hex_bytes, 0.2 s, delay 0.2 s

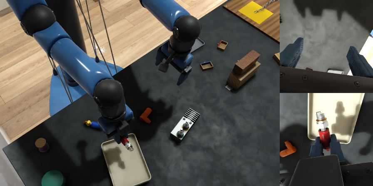R -59 811 369, 8 99 -8, -79 2 -61, 19. L 106 759 591, -11 99 11, -69 -16 71, 94. Camera 1682, 0 83 55, 100 0 0

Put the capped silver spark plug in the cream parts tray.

81483494B7DF7888ACFFF800800800800800800000
